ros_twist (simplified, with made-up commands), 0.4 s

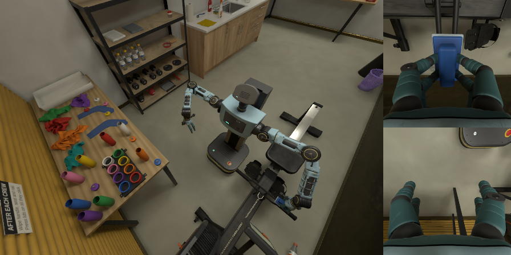R 328 -328 770, 0 0 -100, 0 100 0, 112, tips 19 -66 131, 19 66 131, -19 66 131, -19 -66 131. L 266 644 646, -1 1 -100, -100 0 1, 23, tips 19 20 130, 19 -19 131, -19 -19 131, -19 20 131. Base. Camera 789 264 1869, -36 -43 -83, -71 70 -5

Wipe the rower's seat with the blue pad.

right_twist: {linear: {x: 0.000, y: 0.000, z: 0.000}, angular: {x: 0.00, y: 0.00, z: 0.00}}
right_gripper: {position: 0.112}
right_thumb: {thumb_x: 0.000, thumb_y: 0.000, thumb_z: 0.000}
right_index: {index_x: 0.000, index_y: 0.000, index_z: 0.000}
right_middle: {middle_x: 0.000, middle_y: 0.000, middle_z: 0.000}
right_ring: {ring_x: 0.000, ring_y: 0.000, ring_z: 0.000}
left_twist: {linear: {x: 0.002, y: -0.003, z: 0.005}, angular: {x: 0.00, y: 0.00, z: 0.00}}
left_gripper: {position: 0.008}
left_thumb: {thumb_x: 0.000, thumb_y: 0.000, thumb_z: 0.000}
left_index: {index_x: 0.000, index_y: 0.000, index_z: 0.000}
left_middle: {middle_x: 0.000, middle_y: 0.000, middle_z: 0.000}
left_ring: {ring_x: 0.000, ring_y: 0.000, ring_z: 0.000}
cmd_vel: {linear: {x: 0.000, y: 0.000}, angular: {z: 0.000}}
